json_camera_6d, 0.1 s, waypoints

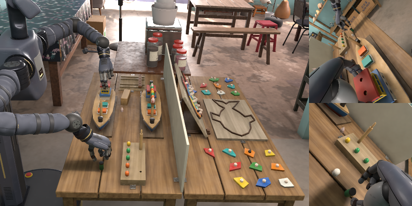R -223 227 1329, -6 88 48, 96 -9 28, 21, tips 15 22 124, 15 72 126, 7 43 74, -10 40 66, -21 40 59. L -268 -111 1759, 13 86 49, -7 -48 87, 65, tips 16 -8 125, 24 -87 125, 6 -88 125, -10 -43 56, -22 -42 51. Camera 914, 6 -87 -48
{"right": {"position": [-0.223, 0.227, 1.329], "rotation": [-0.290, -0.475, 0.831, 0.955, -0.092, 0.281], "gripper": 0.021, "thumb": [0.015, 0.022, 0.124], "index": [0.015, 0.072, 0.126], "middle": [0.007, 0.043, 0.074], "ring": [-0.010, 0.040, 0.066], "little": [-0.021, 0.040, 0.059]}, "left": {"position": [-0.268, -0.111, 1.759], "rotation": [-0.989, 0.145, 0.001, -0.070, -0.484, 0.872], "gripper": 0.065, "thumb": [0.016, -0.008, 0.125], "index": [0.024, -0.087, 0.125], "middle": [0.006, -0.088, 0.125], "ring": [-0.010, -0.043, 0.056], "little": [-0.022, -0.042, 0.051]}}

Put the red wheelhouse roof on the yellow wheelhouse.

{"right": {"position": [-0.223, 0.227, 1.329], "rotation": [-0.290, -0.475, 0.831, 0.955, -0.092, 0.281], "gripper": 0.021, "thumb": [0.015, 0.022, 0.124], "index": [0.015, 0.072, 0.126], "middle": [0.007, 0.043, 0.074], "ring": [-0.010, 0.041, 0.066], "little": [-0.021, 0.040, 0.058]}, "left": {"position": [-0.269, -0.106, 1.761], "rotation": [-0.990, 0.144, 0.002, -0.069, -0.484, 0.873], "gripper": 0.050, "thumb": [0.017, -0.032, 0.122], "index": [0.023, -0.075, 0.125], "middle": [0.006, -0.074, 0.123], "ring": [-0.010, -0.044, 0.056], "little": [-0.022, -0.042, 0.051]}}
